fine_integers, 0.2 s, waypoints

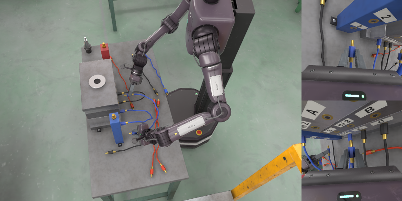R 446 221 134, 27 66 -70, 19 -75 -63, 16. L 397 452 80, 55 -41 -73, 20 -79 58, 16. Base. Camera 300 1028 1348, 1 -53 -85, -100 -5 1
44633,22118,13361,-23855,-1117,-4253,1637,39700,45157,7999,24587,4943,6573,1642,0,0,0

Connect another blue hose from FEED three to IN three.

44941,22128,13061,-23870,-1107,-4259,40,40248,44270,6573,24594,4951,6583,41,1,2,-1
